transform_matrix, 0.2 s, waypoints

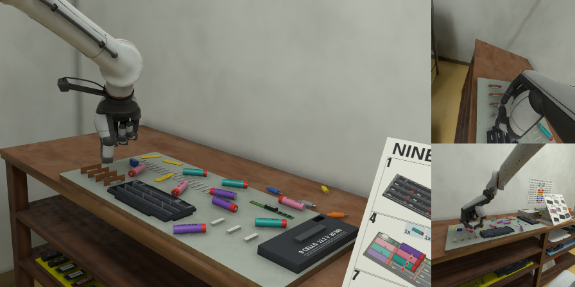R 541 176 73, -4 2 -100, 60 80 0, 0, tips 24 51 155, 26 79 157, 9 64 90, -15 60 80, -31 60 72. Base. Camera -110 -701 437, 74 61 -28, 64 -76 5
matrix: -0.802 0.597 -0.037 0.541 0.596 0.802 0.022 0.176 0.043 -0.004 -0.999 0.073; gripper: 0.000; thumb: 0.024 0.051 0.155; index: 0.026 0.079 0.157; middle: 0.009 0.064 0.090; ring: -0.015 0.060 0.080; little: -0.031 0.060 0.072
base: 0.000 0.000 0.000

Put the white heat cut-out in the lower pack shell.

matrix: -0.600 0.800 -0.020 0.553 0.800 0.600 0.023 0.155 0.031 -0.002 -1.000 0.074; thumb: 0.025 0.057 0.152; index: 0.027 0.073 0.154; ring: -0.015 0.061 0.080; little: -0.031 0.059 0.072
